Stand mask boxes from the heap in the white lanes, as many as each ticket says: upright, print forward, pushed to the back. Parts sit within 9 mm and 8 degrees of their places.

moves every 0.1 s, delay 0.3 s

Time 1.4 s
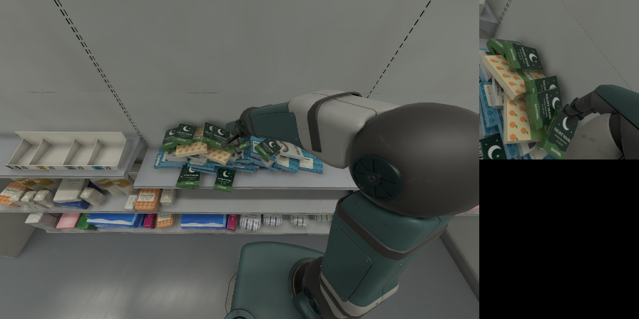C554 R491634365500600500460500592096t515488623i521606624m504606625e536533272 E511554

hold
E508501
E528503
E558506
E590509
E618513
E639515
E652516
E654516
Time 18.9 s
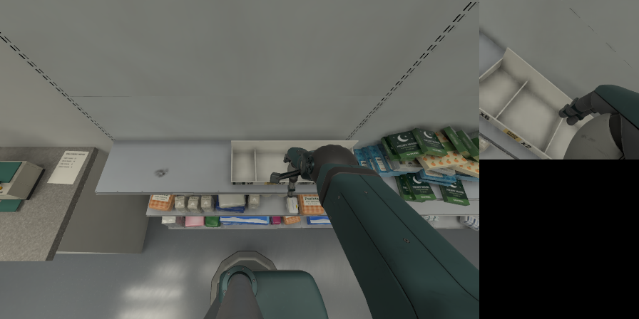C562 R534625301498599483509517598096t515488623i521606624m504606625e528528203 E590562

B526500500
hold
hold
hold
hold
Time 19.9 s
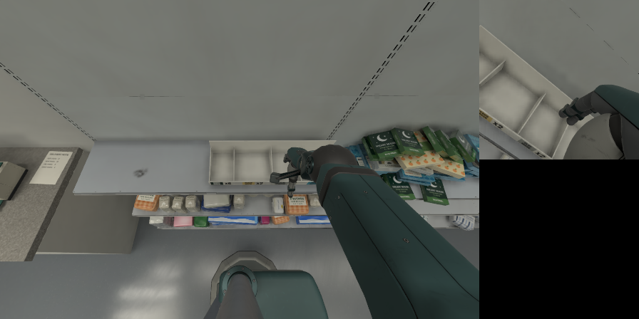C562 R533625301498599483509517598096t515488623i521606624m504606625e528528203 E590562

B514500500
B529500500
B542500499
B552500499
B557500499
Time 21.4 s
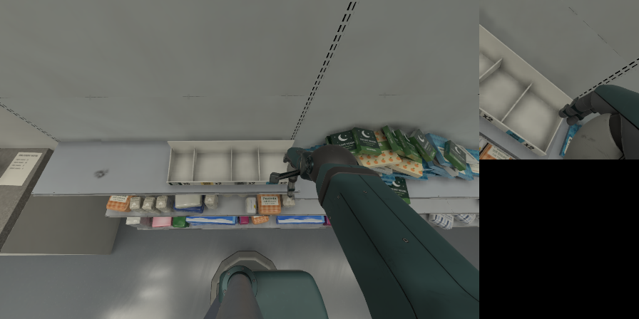C562 R533625301498599483509517598096t515488623i521606624m504606625e528528203 E590562

B502500500
B507500500
B515500500
B524500499
B532500499
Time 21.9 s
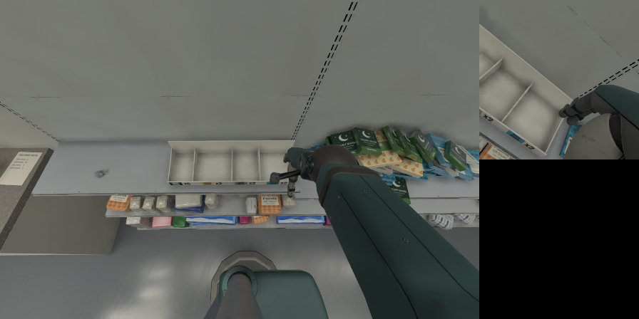C562 R534625301499599483509517598096t515488623i521606624m504606625e529528203 E590562

B539500499
B545500499
B551500499
B556500499
B561500499
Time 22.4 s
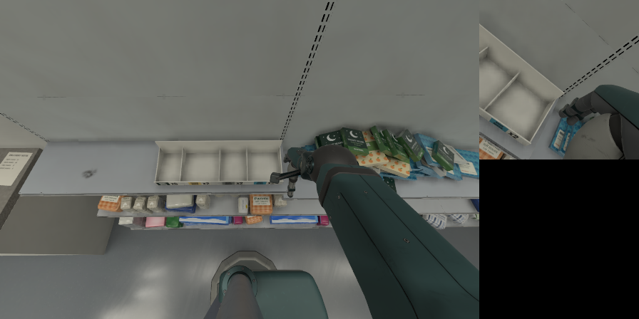C562 R534625301498599483509517598096t515488623i521606624m504606625e529528203 E590562

B565500498
B568500498
B570500498
B570500498
B570500498
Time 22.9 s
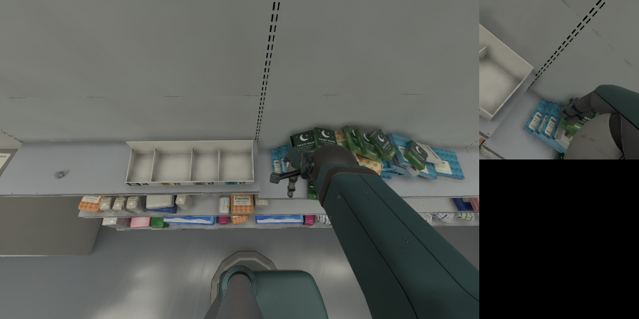C562 R534625301498599483509517598096t515488623i521606624m504606625e528528203 E590562

B570500499
B568500499
B565500499
B561500498
B557500499
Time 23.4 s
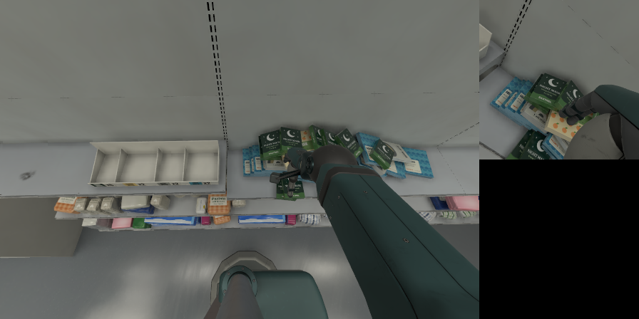C562 R533625301498599483509517598096t515488623i521606624m504606625e528528203 E590562

B551500499
B545500499
B538500499
B531500499
B523500499
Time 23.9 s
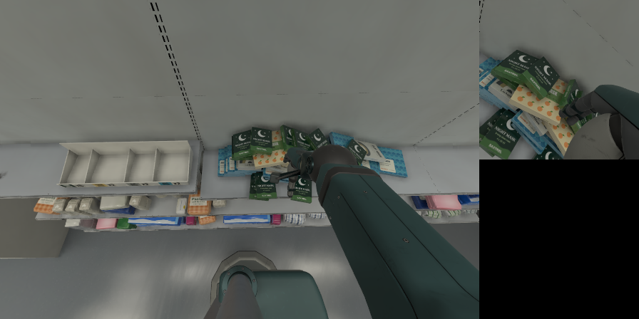C562 R533625301498599483509517598096t515488623i521606624m504606625e525528203 E590562

B516500500
B508500500
hold
hold
hold
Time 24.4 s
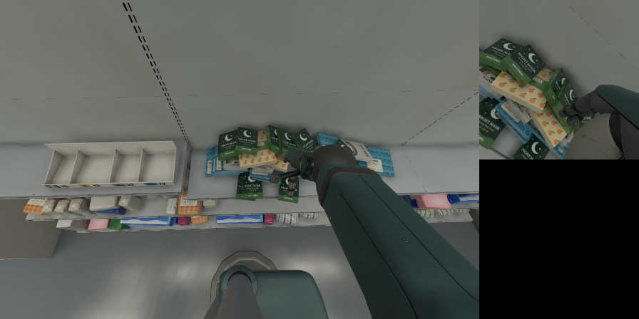C562 R533625301498599483509517598096t515488623i521606624m504606625e528528203 E590562

hold
hold
hold
hold
R490502500508498499500
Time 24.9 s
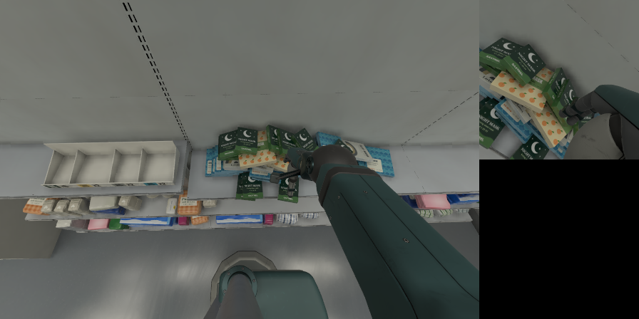C562 R533625301498599483509517598096t515488623i521606624m504606625e528528203 E590562

R480505500516495499500
R473506498520493499500
R470507499522493499500
R472507500521493500500
R477506500517494501500
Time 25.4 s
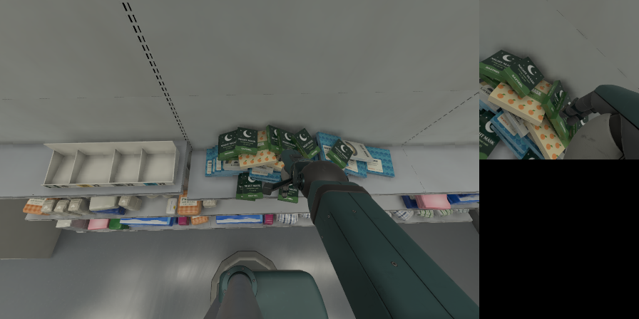C562 R527627302500600503503497600096t515488623i521606624m504606625e527527198 E590562

R487504500510497501500
R495501500
hold
hold
R497504505499493492500t500505501i500495501m500494500
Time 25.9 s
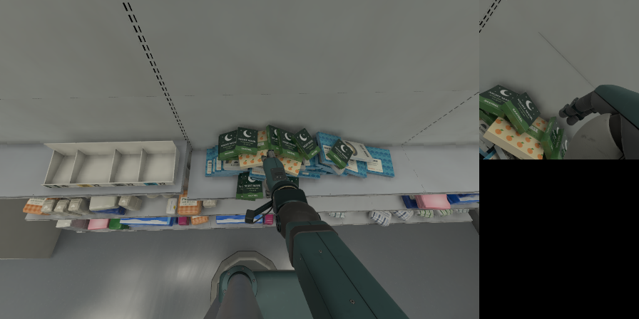C562 R518629303499596527495473596096t515488623i521606624m504606625e527527196 E590562

R494509510497485484500t500512501i500488501m500488500
R492514514496480479500t500512501i500486501m500488500
R491516516496476476500t500512500i500489500m500488500
R491517516497474474500t500512500i500489500m500488500
R491517516497473474500t500512500i500489500m500488500
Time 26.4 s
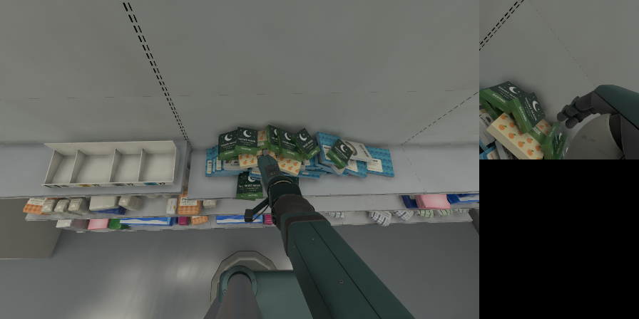C562 R516632307513596525472480594081t515499624i521594626m504596625e526528202 E590562

R491517516497472475500t500512500i500489500m500488500
R491518515497472475500t500511500i500489500m500488500
R491518515498471475500t500508500i500495500m500495500
R492518515498471476500t500502500i500496500m500496500
R492518514498471476500t500499500m500499500
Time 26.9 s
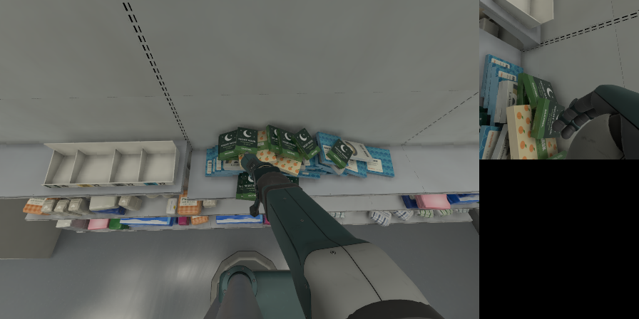C562 R513642316543584534427510567045t515516625i521576626m504577625e523532218 E590562

R493518515498470477500t500506499i500493499m500496499
R494519515498469477500t500502500i500499500m500499500
R494519515498469478500t500508499i500495499m500497500
R494518515498469479500t500499500i500503500m500501500
R495517516498469479500m500501500
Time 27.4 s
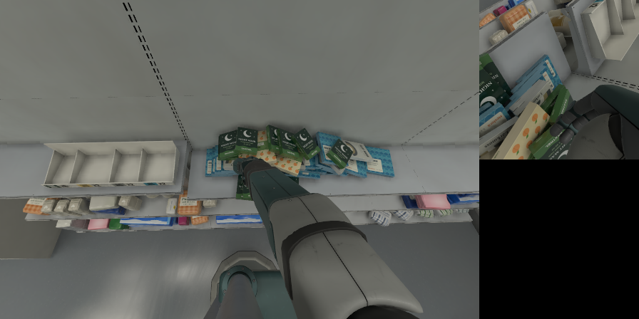C562 R510650324551566556414545525034t515522624i521570625m504572625e520537228 E590562

R496518516498468479500
R496518516497468480500
R496517516497469482500
R497517517498471484500
R499519517498477487500
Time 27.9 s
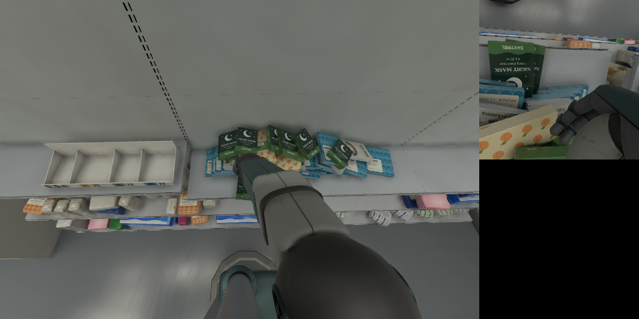C562 R506660334533551579439576476036t515522624i521572625m504572625e516545240 E590562

R500519516498484491500
R500512510499492496500
hold
hold
hold
